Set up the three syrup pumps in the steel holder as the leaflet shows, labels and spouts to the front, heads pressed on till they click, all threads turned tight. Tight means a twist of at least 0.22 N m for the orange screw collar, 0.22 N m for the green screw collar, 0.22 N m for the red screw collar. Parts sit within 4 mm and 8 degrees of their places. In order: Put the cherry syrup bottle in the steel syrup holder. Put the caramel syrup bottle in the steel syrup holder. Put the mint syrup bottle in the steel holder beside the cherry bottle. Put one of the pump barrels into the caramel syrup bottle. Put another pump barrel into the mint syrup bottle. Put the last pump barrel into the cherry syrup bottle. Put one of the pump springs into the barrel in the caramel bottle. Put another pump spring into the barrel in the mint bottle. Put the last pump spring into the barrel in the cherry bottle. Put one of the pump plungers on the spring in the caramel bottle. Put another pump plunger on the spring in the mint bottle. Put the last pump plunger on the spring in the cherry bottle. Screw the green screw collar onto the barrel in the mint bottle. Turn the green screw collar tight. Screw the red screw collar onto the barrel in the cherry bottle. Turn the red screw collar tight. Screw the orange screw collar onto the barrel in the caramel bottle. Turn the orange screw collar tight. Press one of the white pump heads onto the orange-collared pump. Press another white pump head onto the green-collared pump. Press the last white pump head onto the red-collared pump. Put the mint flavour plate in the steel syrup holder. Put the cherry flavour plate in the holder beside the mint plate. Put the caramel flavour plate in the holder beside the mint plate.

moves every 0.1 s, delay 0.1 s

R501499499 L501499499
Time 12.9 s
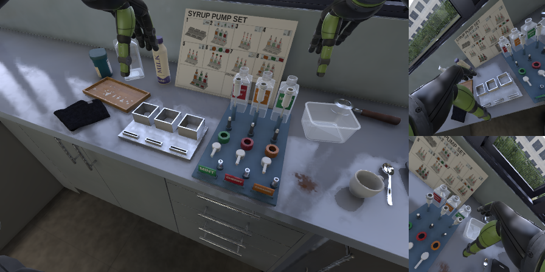C546 R565549359500600500526500597096t515488623i521606624m504606625r487607622l472604602e601540285 L470545349500600500474500403096t515512623i521394624m504394625r487393622l472396602e399533305 E515546

R501496499 L501496499
R500490498e500491500 L501490498e501491500
R500482498e500484500 L500482498e500483500
R501475498e499478500 L500475498e501478501
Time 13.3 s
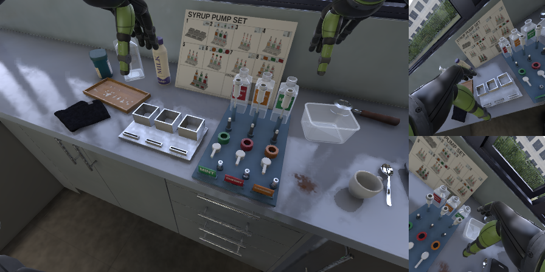C546 R565548359500600500526500597096t515488623i521606624m504606625r487607622l472604602e600539285 L470544349500600500474500403096t515512623i521394624m504394625r487393622l472396602e399532305 E515546

R501474499e499477501 L501474499e502478501
R501476499e499478500 L501476499e502478501
R501479498e500480500 L501478499e501480501
R501480498e500481500 L500479498e500481501
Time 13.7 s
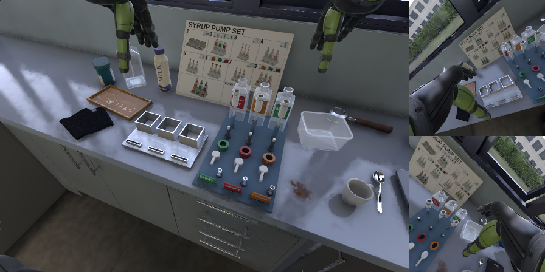C546 R565547359500600500526500597096t515488623i521606624m504606625r487607622l472604602e600539285 L470543349500600500474500403096t515512623i521394624m504394625r487393622l472396602e399532305 E515546

R501479498e500480500 L501479498e500480500
R500479499e499481500 L501479498e500480500
R501484499e500484500 L501484498e499483500
R501492498e502491500 L500491498e498489500
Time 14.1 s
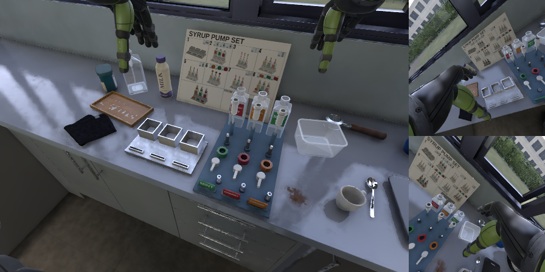C546 R565548359500600500526500597096t515488623i521606624m504606625r487607622l472604602e600539285 L470543349500600500474500403096t515512623i521394624m504394625r487393622l472396602e399532305 E515546

R501498498 L500498499
hold
hold
L501497498
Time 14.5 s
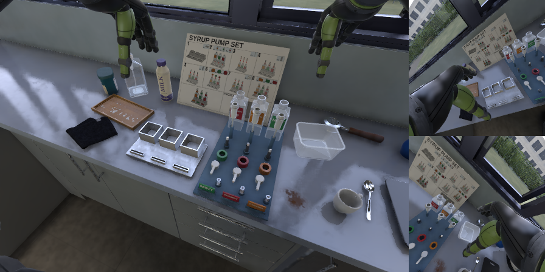C546 R565550359500600500526500597096t515488623i521606624m504606625r487607622l472604602e601540285 L469545349500600500474500403096t515512623i521394624m504394625r487393622l472396602e398533304 E515546

hold
B498499493
B495497480
B490494464
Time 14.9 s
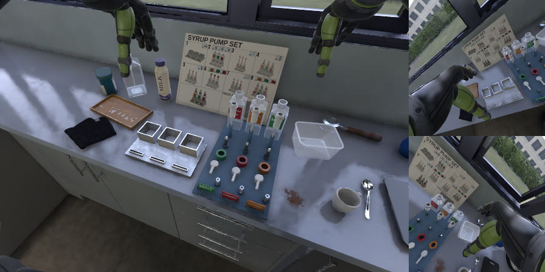C546 R565550359500600500526500597096t515488623i521606624m504606625r487607622l472604602e601540284 L470545349500600499474499403096t515512623i521394624m504394625r487393622l472396602e399533304 E515546

B487492451
B484491441
B481490432
B480489429
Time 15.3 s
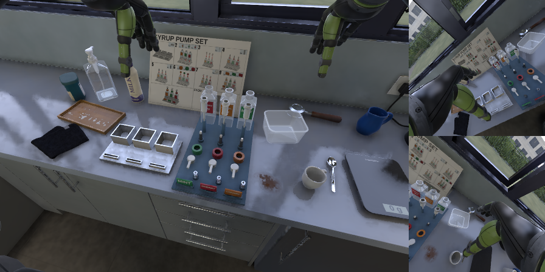C546 R565549358500600500526500597096t515488623i521606624m504606625r487607622l472604602e601540284 L470545349500600500474500403096t515512623i521394624m504394625r487393622l472396602e398533304 E515546

B480489428
B481490432
B483491437
B486493448
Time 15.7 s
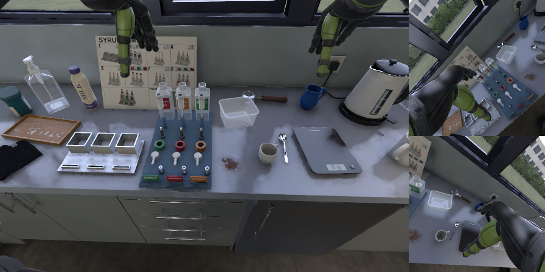C546 R565549359500600500526500597096t515488623i521606624m504606625r487607622l472604602e600540285 L469545349500600500474500403096t515512623i521394624m504394625r487393622l472396602e398533305 E515546

B490494460
B494496475
hold
hold
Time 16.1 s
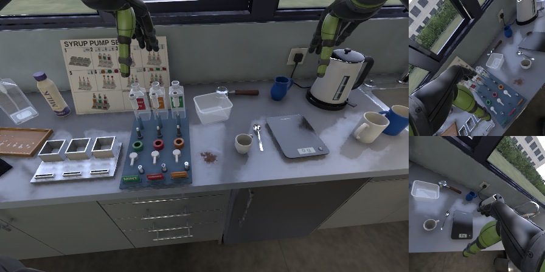C546 R565549359500600500526500597096t515488623i521606624m504606625r487607622l472604602e600540286 L470545350500600500474500403096t515512623i521394624m504394625r487393622l472396602e398533305 E515546

hold
hold
hold
hold
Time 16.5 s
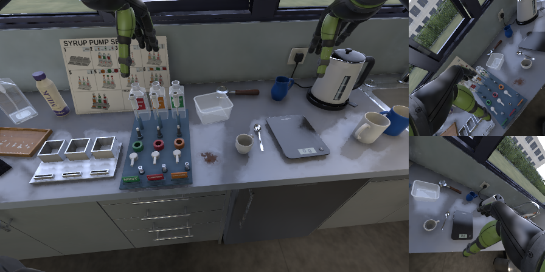C546 R565550359500600500526500597096t515488623i521606624m504606625r487607622l472604602e601540285 L470545349500600499474500403096t515512623i521394624m504394625r487393622l472396602e399533304 E515546

hold
hold
hold
hold
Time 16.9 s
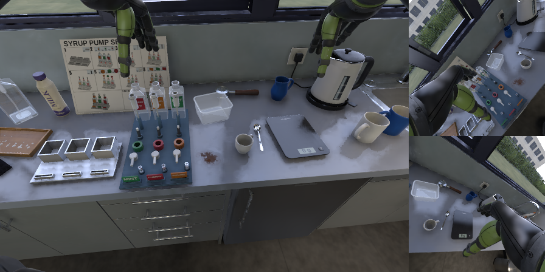C546 R565549359500600500526500597096t515488623i521606624m504606625r487607622l472604602e601540285 L469545349500600500474500403096t515512623i521394624m504394625r487393622l472396602e398533305 E515546

E503500
E521497
E551492
E582487
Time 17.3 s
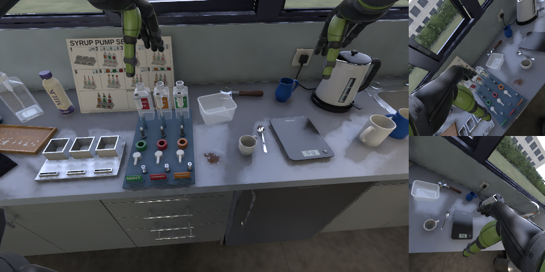C545 R575550354500600500533500594096t515488623i521606624m504606625r487607622l472604602e605540277 L479545351500600500467500406096t515512623i521394624m504394625r487393622l472396602e404533312 E519545

E602485
E603485
E584488
hold
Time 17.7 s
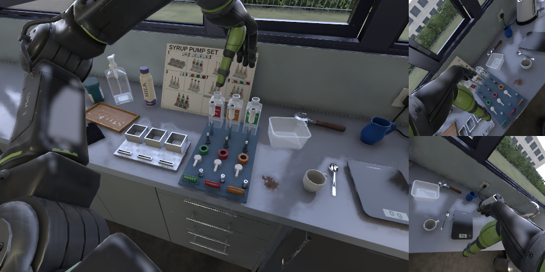C542 R619551313500600500569500573096t515488623i521606624m504606625r487607622l472604602e615542231 L530547350500600500431500427096t515512623i521394624m504394625r487393622l472396602e446534344 E543541

hold
hold
hold
hold
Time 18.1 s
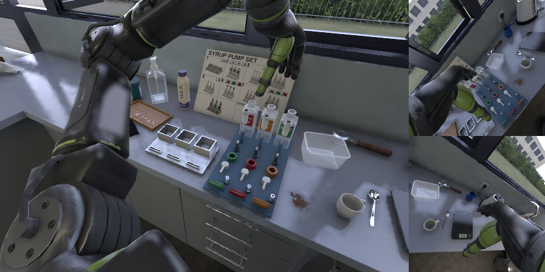C541 R625551303500600500574500567096t515488623i521606624m504606625r487607622l472604602e615542221 L540547347500600500426500433096t515512623i521394624m504394625r487393622l472396602e456535348 E548541

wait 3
Lr500504501
Li501500500m501500500r500524499l501512505
Li502500500m502500500r501558481l504543504
Li502500500r502559455l507563480
Lr503538450l506550456
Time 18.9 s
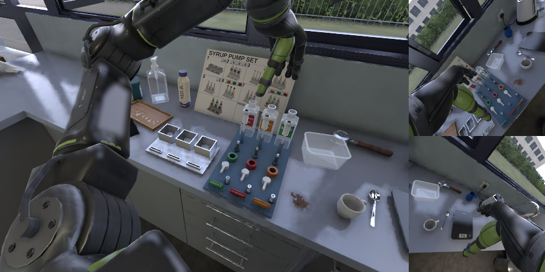C541 R625551303500600500574500567096t515488623i521606624m504606625r487607622l472604602e615542221 L540547347500600500426500433096t515512623i522395624m505394625r488438613l474426609e456535348 E548541

Lr501511468l502522458
Lr501501489l500502477
Lr500500498l500499492
L500500501r500499495
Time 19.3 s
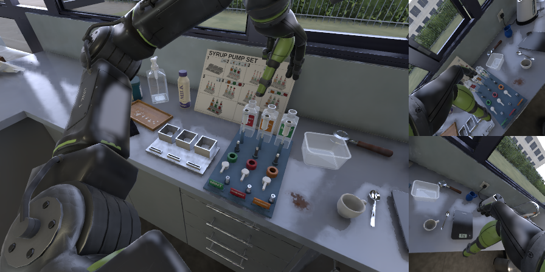C541 R625551303500600500574500567096t515488623i521606624m504606625r487607622l472604602e615542221 L540547347500600500426500433096t515512623i523394624m506394625r490461570l478462563e456535348 E548541

L501505508500499500500r500499496l501499498
L502512518500497500500t500492501i501511501m500508500
L503519530500495500500t500488501i501515501m500512500
L504524538500494500500t500487501i500513500m500512500
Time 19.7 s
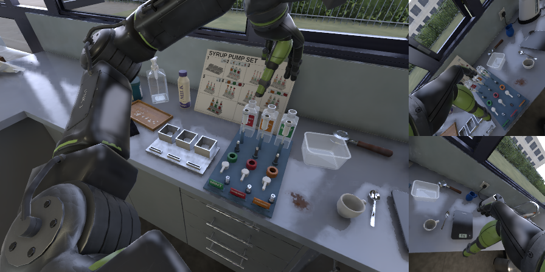C541 R625551303500600500574500567096t515488623i521606624m504606625r487607622l472604602e615542222 L540551353500600499428499431093t515508624i524402626m506398625r490460567l479461560e455538349 E548541

L505526542501494500500t500488500i500511500m500512500
L506527542501494500500t500487500i500512500m500512500
L505527542501494500500t500487500i500512500m500512500
L505526542501494499500t500488500i500505500m500512500
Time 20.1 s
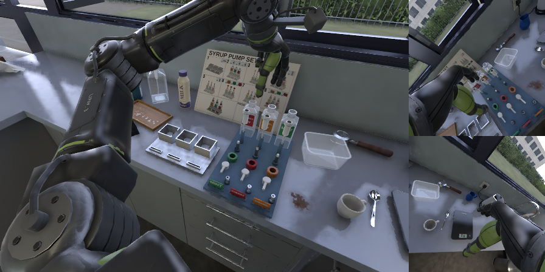C541 R625551303500600500574500567096t515488623i521606624m504606625r487607622l472604602e615542221 L543563371499600499434499425060t515491624i524418625m506414625r490460567l479461560e455543350 E548541

L505526541501494499500t500496500i500505500m500505500
L506526541501494500500t500498500m500505500e511505502
L506526541501494500500t500501500i500501500m500501500
L505526542501493499500t500492499i500503499m500505499r500500498l500500499
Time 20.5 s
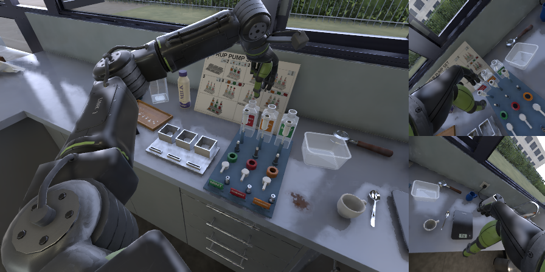C541 R625551303500600500574500567096t515488623i521606624m504606625r487607622l472604602e615542221 L545575390499600499441499419046t515484624i524424625m506423625r490460567l479461560e459546350 E548541

L506526541501494499500t500499500i500501500m500501500r500500499
L506525542501494500500t500492499i500505500m500504499r500500499l500500499
L506525541501494500500t500501500i500499500m501499500r500500501l500500501
L505522536501494499500i500499500l500500501
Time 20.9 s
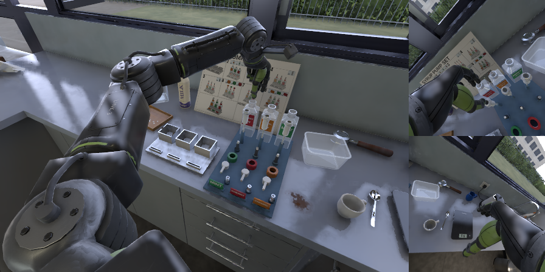C541 R625551303500600500574500567096t515488623i521606624m504606625r487607622l472604602e615542221 L547586408499600499449499414037t515479624i524427625m506426625r490460565l479461559e469550351 E548541

L504517527501495499500
L503509517
L501503507501499500500
hold
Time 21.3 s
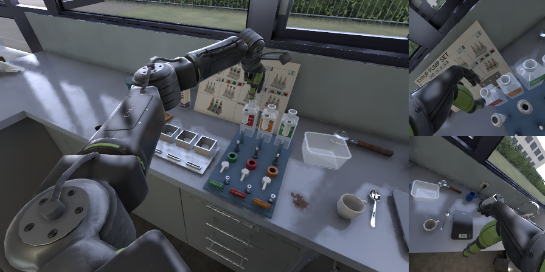C541 R625551303500600500574500567096t515488623i521606624m504606625r487607622l472604602e615542221 L548594420500600499453499412041t515481624i524425625m507425625r490460566l479461560e476552351 E548541

hold
hold
hold
hold
L501497497
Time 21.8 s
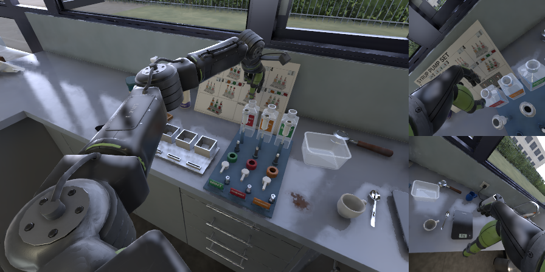C541 R625551303500600500574500567096t515488623i521606624m504606625r487607622l472604602e615542221 L548594420500600500454500411041t515481624i524425625m507425625r490460566l479461560e476552351 E548541

L501496496
hold
hold
hold
L499506499
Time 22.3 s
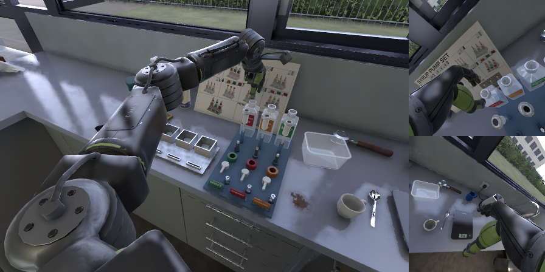C541 R625551303500600500574500567096t515488623i521606624m504606625r487607622l472604602e615542221 L548593419500600500454500411041t515481624i524425625m507425625r490460566l479461560e476552351 E548541

L499513499
L498519499
L499521499t500495500i500506500m500505500
L499517499t500489500i500512500m500511500
